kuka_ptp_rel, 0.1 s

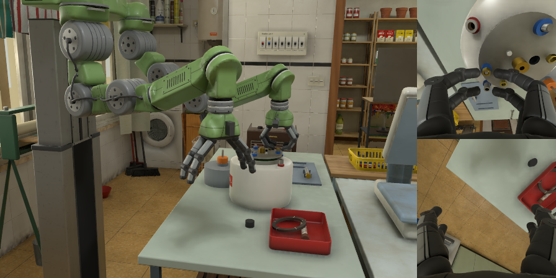R joints 23 -2 87 28 62 -149 -2, 506 -376 228, 0 1 -100, 76 66 0, 126, tips 19 -85 140, 18 85 140, -18 85 140, -18 -85 140. L joints -16 48 4 61 107 149 121, 644 84 189, 3 19 -98, -99 16 0, 20, tips 19 18 130, 18 -18 131, -18 -18 131, -18 18 131. Torso joints 756. Base. Camera 646 -1236 503, -19 96 -21, 98 19 1

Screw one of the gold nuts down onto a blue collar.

L: PTP_REL {A1 -0.02, A2 0.17, A3 -0.06, A4 -0.22, A5 -0.13, A6 0.13, A7 0.66}
